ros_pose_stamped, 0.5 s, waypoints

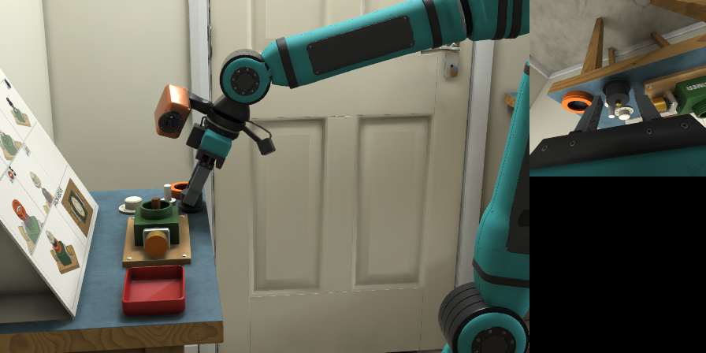R 584 101 914, 42 8 -91, -19 98 0, 56. Camera 245 1360 1344, 16 -94 -30, -99 -16 0
pose: {position: {x: 0.5844, y: 0.1006, z: 0.9136}, orientation: {x: -0.094, y: 0.972, z: 0.020, w: 0.216}}
gripper: {position: 0.0556}

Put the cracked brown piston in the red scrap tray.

pose: {position: {x: 0.5899, y: 0.1553, z: 0.9674}, orientation: {x: -0.144, y: 0.964, z: 0.032, w: 0.221}}
